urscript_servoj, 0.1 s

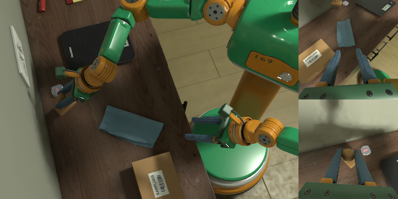R joints 34 74 -38 92 39 -78 -99, 394 -495 102, 29 -54 -79, -90 -44 -2, 30. L joints 98 21 -114 115 -111 21 22, 309 -119 139, 6 -74 -67, -100 -8 -1, 40. Torso joints 792. Camera 720 -45 1192, -37 -19 -91, -47 88 1
servoj([0.5910, 1.2918, -0.6655, 1.6067, 0.6885, -1.3634, -1.7241]) # right
rq_move(159) # right
servoj([1.7028, 0.3644, -1.9855, 2.0120, -1.9289, 0.3663, 0.3780]) # left
rq_move(127) # left
set_torso([0.792])

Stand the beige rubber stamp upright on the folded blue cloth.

servoj([0.6430, 1.1688, -0.6890, 1.7423, 0.5973, -1.6727, -1.4836]) # right
rq_move(254) # right
